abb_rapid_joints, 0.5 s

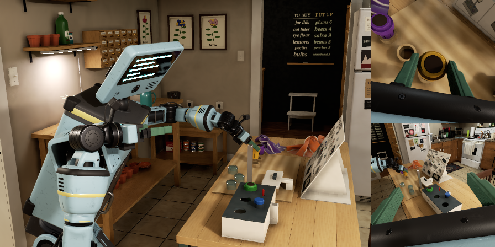R joints 39 54 63 144 -64 78 3, 294 -316 416, 72 69 -7, 69 -71 15, 110. L joints 102 66 -79 92 -134 58 57, 651 491 108, 68 25 -69, 33 -94 -1, 48. Torso joints 409. Base. Camera 475 -1387 703, -8 97 -24, 100 8 -2
T_ROB_R: MoveAbsJ [39.3,53.6,62.8,143.7,-64.4,77.5,3.0], vmax, fine, tool0;
T_ROB_R: g_MoveTo 110.0;
T_ROB_L: MoveAbsJ [102.2,66.4,-79.4,92.5,-133.6,57.8,56.7], vmax, fine, tool0;
T_ROB_L: g_MoveTo 48.2;
Set_torso [408.6];
Set_base [0.0,0.0,0.0];

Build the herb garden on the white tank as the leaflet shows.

T_ROB_R: MoveAbsJ [39.4,53.8,62.8,143.6,-64.4,77.4,3.1], vmax, fine, tool0;
T_ROB_L: MoveAbsJ [107.1,70.8,-79.8,109.1,-130.1,62.8,56.5], vmax, fine, tool0;
T_ROB_L: g_MoveTo 42.3;
Set_base [0.0,0.1,0.0];
